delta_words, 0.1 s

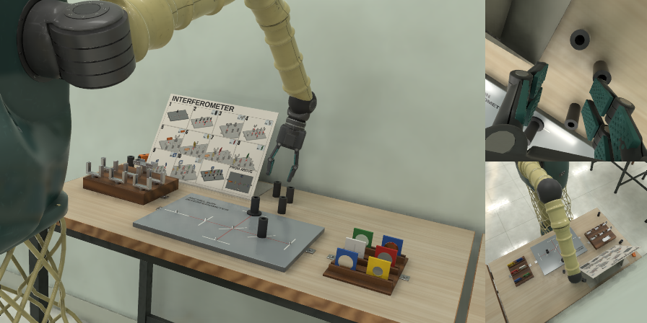R 163 500 1650, -20 98 -9, 97 18 -18, 55. Base. Camera 590, 2 28 96, 100 -9 0

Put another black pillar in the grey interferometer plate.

R right 7 down 3 away 36 tipaway 4 ccw 18 tipleft 3 B500500500
